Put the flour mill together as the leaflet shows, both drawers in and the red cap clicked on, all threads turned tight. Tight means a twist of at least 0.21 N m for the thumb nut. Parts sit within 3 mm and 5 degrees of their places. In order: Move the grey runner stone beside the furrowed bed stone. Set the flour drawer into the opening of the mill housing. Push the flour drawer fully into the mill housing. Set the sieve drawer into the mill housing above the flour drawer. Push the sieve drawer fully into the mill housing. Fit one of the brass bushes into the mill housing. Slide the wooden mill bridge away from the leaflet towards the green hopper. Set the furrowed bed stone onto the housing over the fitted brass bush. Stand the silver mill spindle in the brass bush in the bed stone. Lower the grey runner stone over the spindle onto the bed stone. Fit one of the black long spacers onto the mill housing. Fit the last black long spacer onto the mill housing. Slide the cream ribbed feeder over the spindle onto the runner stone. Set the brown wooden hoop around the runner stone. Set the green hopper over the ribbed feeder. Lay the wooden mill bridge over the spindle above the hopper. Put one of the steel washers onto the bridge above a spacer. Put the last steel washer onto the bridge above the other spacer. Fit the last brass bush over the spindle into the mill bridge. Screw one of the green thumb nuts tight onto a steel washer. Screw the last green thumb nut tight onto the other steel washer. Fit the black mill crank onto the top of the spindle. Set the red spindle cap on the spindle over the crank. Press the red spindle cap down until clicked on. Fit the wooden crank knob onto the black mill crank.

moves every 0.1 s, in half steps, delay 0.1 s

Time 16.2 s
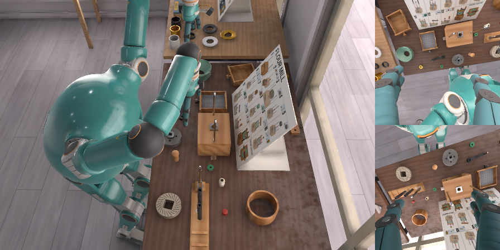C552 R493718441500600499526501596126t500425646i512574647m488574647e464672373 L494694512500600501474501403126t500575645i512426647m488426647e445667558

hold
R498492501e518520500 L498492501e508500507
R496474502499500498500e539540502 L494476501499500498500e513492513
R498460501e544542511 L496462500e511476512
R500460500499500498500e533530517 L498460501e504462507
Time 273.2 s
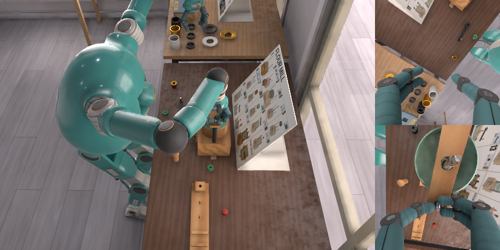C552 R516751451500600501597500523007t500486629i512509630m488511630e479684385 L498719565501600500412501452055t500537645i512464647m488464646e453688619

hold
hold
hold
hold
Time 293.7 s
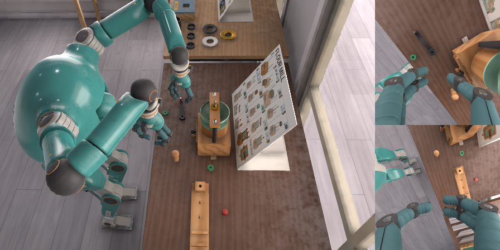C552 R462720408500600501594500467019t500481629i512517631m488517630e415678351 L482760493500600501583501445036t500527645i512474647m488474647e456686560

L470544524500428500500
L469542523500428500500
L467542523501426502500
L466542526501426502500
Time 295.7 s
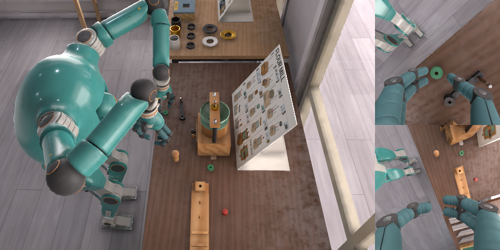C552 R462720408500600500594500467019t500481629i512517631m488517630e415678351 L461797509500600501571499570036t500527645i512474647m488474647e455697571

L500522500
L501510502
hold
hold
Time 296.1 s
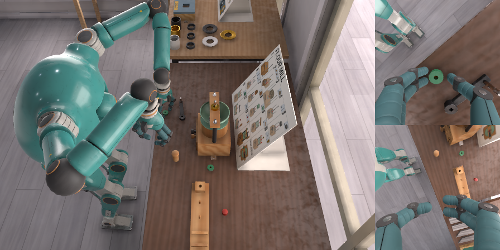C552 R462720408500600500594500467019t500481629i512517631m488517630e415678351 L461801509500600501571499570036t500527645i512474647m488474647e456700570

Lt500496500i500504500m500505500
Lt500488500i500511500m500511500
Lt500493498i500505498m500506498
Lt500498500i500502500m500503500
Lt500496499i500503499m500504499
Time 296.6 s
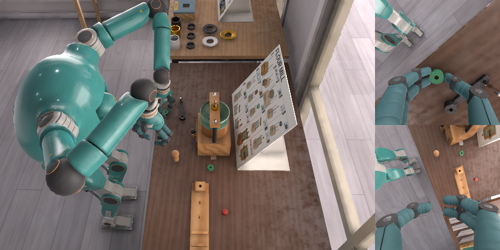C552 R462720408500600500594500467019t500481629i512517631m488517630e415678351 L461801509500600501571499570022t500520645i512481647m488481647e456700570

Lt500486496i500511498m500512497
Lt500476490i500518494m500519493
Lt500474487i500521492m500521491
Lt500476488i500520492m500520492
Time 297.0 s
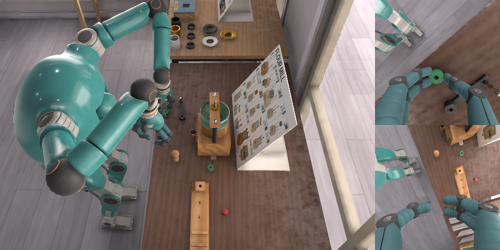C552 R462720408500600500594500467019t500481629i512517631m488517630e415678351 L461801509500600501571499570018t500518645i512482646m488483646e456700570

Lt500478490i500519493m500518493
Lt500479491
Lt500480491i500518493m500517493
hold
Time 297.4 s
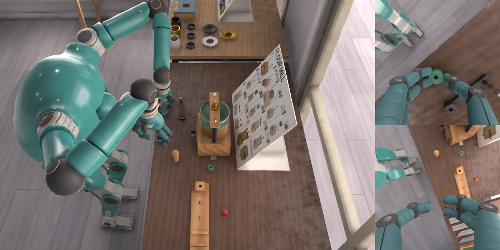C552 R462720408500600500594500467019t500481629i512517631m488517630e415678351 L461801509500600501571499570018t500517645i512482646m488483646e456700570

L500498500t500481492i500517494m500516494
L504482498e497484495
L512464494500498500500
L529444487500490500500
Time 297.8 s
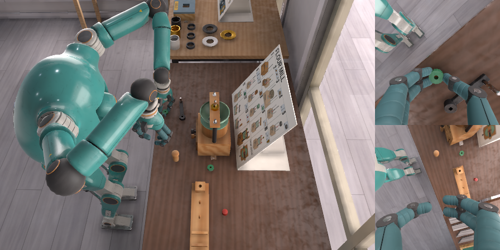C552 R462720408500600500594500467019t500481629i512517631m488517630e415678351 L462800509500600501571499570018t500517645i512482646m488483646e456699570

L546428481500482500500
L559416475500474500500
L561416474500468500500t500482492i500516494m500515495
L561414474500464500500e498460479
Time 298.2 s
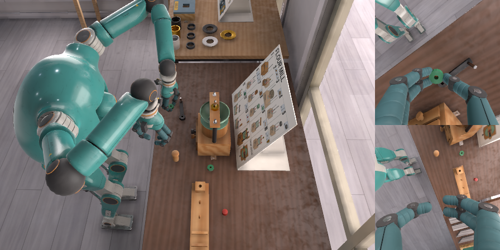C552 R462720408500600500594500467019t500481629i512517631m488517630e415677351 L471785506500600501562499579018t500517645i512482646m488483646e454691569

L559412475500462500500e497460472
L561412474500462500500e499466471
L562412476500460500500t500483493m500514495e501468466
L562416476500460500500
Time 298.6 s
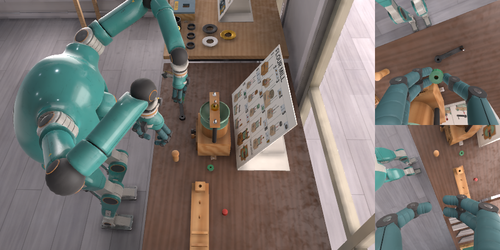C552 R462720408500600500594500467019t500481629i512517631m488517630e415677351 L484766500500600501537499593018t500517645i512482646m488483647e454683564

L563412475500460500500
L561416474500462500500
L562418473502462499500
L567422473502464499500
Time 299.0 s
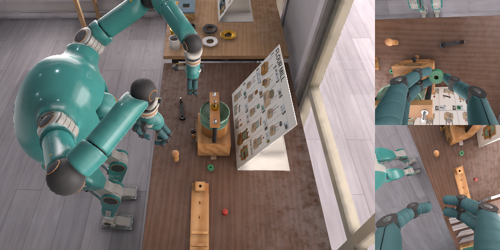C552 R462720408500600500594500467019t500481629i512517631m488517630e415678351 L497747495499600500508500600018t500518645i512482646m488483647e454678555

L569430472500468500500
L569452472499474498500
L562480476501480497500
L544506485501488497500
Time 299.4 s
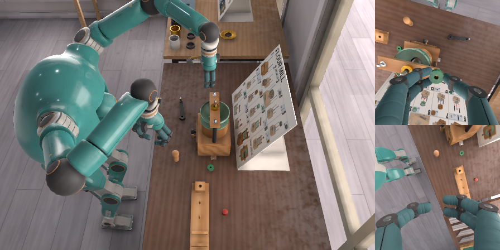C552 R462720408500600500594500467019t500481629i512517631m488517630e415678351 L511732488499600500484500599018t500518645i512482646m488483647e457677540

L523518493
L510516497
hold
hold
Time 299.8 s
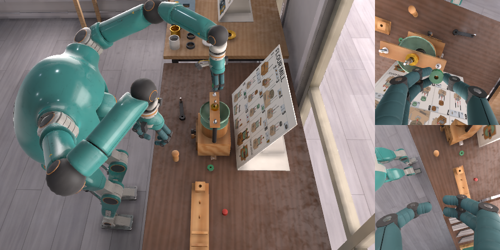C552 R462720408500600500594500467019t500481629i512517631m488517630e415678351 L517734486500600501478499598018t500518645i512482646m488483647e460680533

hold
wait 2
L501498502
hold
hold
